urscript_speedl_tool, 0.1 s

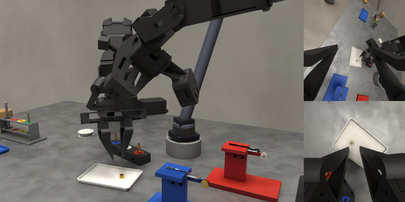R -84 264 623, 7 96 -25, -93 -3 -36, 21. L -88 94 483, -63 63 45, 22 -41 89, 66. Camera 321, 0 21 98, 100 1 0

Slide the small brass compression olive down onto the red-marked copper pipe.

speedl(in_tool([-0.001, -0.003, 0.050, -0.01, -0.04, 0.04]), a=5) # right
rq_move(175) # right
speedl(in_tool([0.000, 0.000, 0.000, 0.00, 0.00, 0.00]), a=5) # left
rq_move(0) # left
